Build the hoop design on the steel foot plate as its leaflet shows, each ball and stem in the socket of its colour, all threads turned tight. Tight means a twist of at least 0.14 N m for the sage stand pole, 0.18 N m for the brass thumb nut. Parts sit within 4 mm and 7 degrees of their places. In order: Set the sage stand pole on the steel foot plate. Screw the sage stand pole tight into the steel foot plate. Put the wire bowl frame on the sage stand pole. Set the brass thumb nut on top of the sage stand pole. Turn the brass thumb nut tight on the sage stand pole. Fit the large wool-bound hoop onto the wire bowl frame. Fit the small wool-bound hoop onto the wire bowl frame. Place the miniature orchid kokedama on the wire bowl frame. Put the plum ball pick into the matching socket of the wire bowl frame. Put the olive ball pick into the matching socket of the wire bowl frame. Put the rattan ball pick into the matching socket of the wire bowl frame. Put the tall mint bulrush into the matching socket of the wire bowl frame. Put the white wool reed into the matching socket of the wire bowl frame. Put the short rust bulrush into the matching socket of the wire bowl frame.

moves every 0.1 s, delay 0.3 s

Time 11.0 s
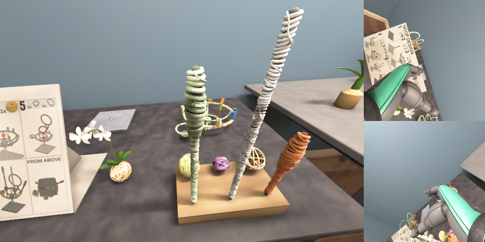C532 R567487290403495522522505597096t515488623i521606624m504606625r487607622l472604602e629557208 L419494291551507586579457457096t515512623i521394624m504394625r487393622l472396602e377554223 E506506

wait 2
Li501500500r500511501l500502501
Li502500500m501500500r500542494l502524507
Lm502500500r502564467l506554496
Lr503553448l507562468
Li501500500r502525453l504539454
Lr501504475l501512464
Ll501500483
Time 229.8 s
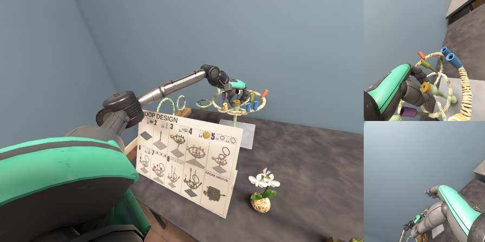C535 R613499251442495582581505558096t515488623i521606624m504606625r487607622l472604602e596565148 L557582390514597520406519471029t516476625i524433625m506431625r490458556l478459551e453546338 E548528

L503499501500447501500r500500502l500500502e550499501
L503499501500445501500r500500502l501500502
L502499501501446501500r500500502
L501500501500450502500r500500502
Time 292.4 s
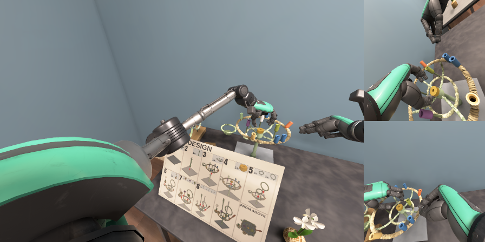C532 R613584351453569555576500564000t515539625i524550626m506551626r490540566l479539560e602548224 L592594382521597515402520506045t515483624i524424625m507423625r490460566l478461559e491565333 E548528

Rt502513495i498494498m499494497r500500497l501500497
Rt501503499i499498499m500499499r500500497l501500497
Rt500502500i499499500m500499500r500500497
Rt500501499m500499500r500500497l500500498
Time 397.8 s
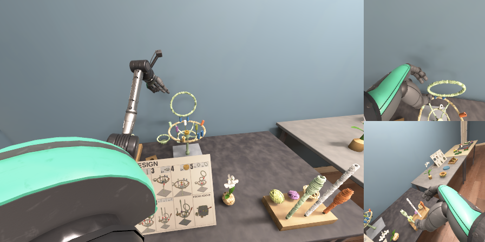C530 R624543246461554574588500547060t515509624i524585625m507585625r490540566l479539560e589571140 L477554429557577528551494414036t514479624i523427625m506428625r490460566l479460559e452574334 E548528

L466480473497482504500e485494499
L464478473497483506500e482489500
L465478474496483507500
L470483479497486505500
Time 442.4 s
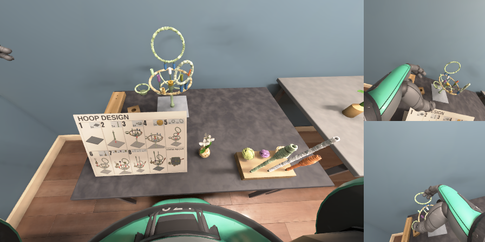C552 R527503351415547525528500596076t515501624i524592625m507593625r490540566l479539560e614486249 L403539320577553535541500409076t515499624i524408625m506407625r490460566l479461560e394581231 E496549

R535513493e519522482
R535519490501500502500e523530482
R527524488500498503500e522535485
R515525486500496503500e519536489
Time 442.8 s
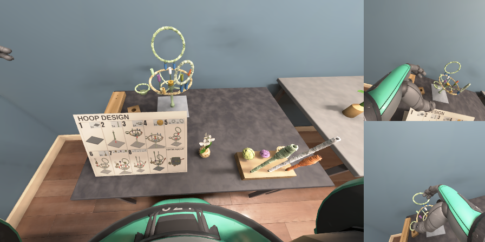C552 R533505350415546526529500596076t515501624i524592625m507593625r490540566l479539560e617489246 L403539320577553535541500409076t515499624i524408625m506407625r490460566l479461560e394581230 E496549

R505524487500495503500e515533494
R498517489500495502500
R497511493500496501500
R498505496
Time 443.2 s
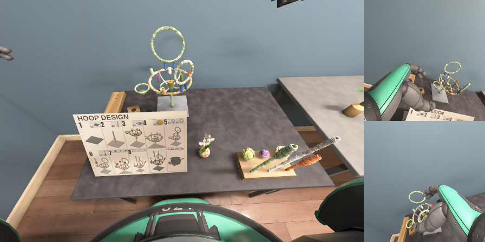C552 R544514345413543525527500596076t515501624i524592625m507593625r490540566l479539560e626503239 L403539319577553535541500409076t515499624i524408625m506407625r490460566l479461560e393581231 E496549

hold
hold
hold
hold
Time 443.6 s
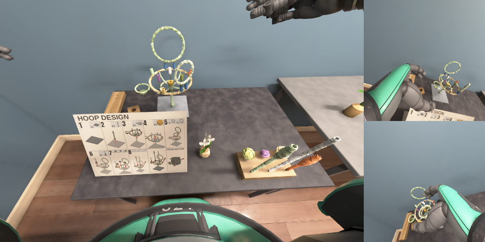C552 R544519342411541520522500598076t515501624i524592625m507593625r490540566l479539560e629511239 L403539319577553535541500409076t515499624i524408625m506407625r490460566l479461560e394581230 E496549

Re502505502
hold
hold
hold
hold
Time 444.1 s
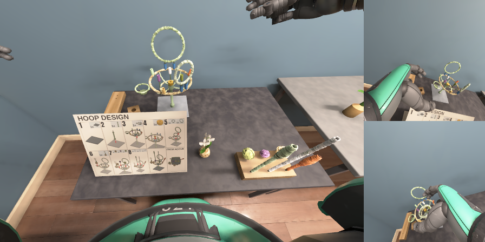C552 R544519342411541520522500598076t515501624i524592625m507593625r490540566l479539560e630512239 L403539320577553535541500409076t515499624i524408625m506407625r490460566l479461560e394581230 E496549

hold
R502496501
R505487504500501500500
R508473506500502499500e496488500
R507460505500502499500e492478499
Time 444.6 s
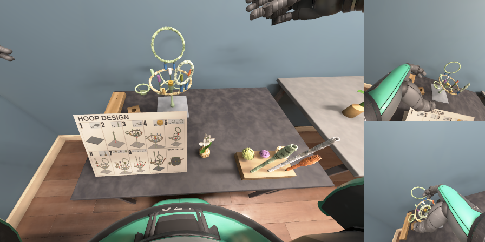C552 R544519342411541520522500598076t515501624i524592625m507593625r490540566l479539560e630512239 L403539320577553535541500409076t515499624i524408625m506407625r490460566l479461560e394581230 E496549

R503451502e491476499
R497450498e490477501
R492456495500498501500e491481502
R492468495
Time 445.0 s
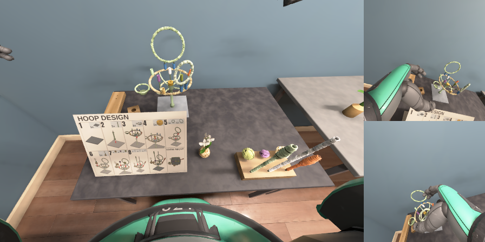C552 R547509344412542522524500597076t515501624i524592625m507593625r490540566l479539560e628508239 L403539320577553535541500409076t515499624i524408625m506407625r490460566l479461560e394581230 E496549

R495483497
hold
hold
R501500500500499500500
